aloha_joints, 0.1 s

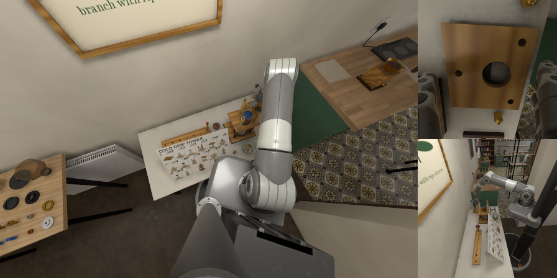R joints -8 73 -16 70 11 47 25, 713 -11 61, 0 0 -100, 63 -78 0, 152, tips 0 -93 176, 30 90 180, 0 90 178, -30 91 178. Torso joints 893. Base. Head 17 69. Camera -6 173 996, 35 10 -93, 29 -96 0
[-0.147, 1.274, -0.272, 1.221, 0.189, 0.818, 0.428, 1.00, 0.000, -0.093, 0.176, 0.030, 0.090, 0.180, 0.000, 0.090, 0.178, -0.030, 0.091, 0.178, 0.893, 0.000, 0.000, 0.000, 0.291, 1.199]

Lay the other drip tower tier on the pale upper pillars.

[-0.147, 1.271, -0.271, 1.227, 0.192, 0.811, 0.430, 1.00, 0.000, -0.093, 0.176, 0.030, 0.097, 0.176, 0.000, 0.091, 0.178, -0.030, 0.091, 0.178, 0.893, 0.000, 0.000, 0.000, 0.288, 1.198]
